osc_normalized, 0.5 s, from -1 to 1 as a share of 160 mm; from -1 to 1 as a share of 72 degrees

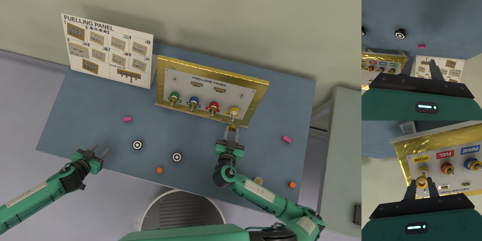R 484 -236 195, 90 -31 -31, 32 95 0, 30. L 455 314 160, 62 -35 -71, 50 87 1, 44. Base. Camera 239 -5 1324, 26 -2 -97, -8 -100 0

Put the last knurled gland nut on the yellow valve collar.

[0.222, -0.035, -0.035, 0.000, -0.001, -0.007, 1.00, 0.003, 0.002, -0.002, 0.000, 0.000, 0.000, 0.21, 0.000, 0.000, 0.000]
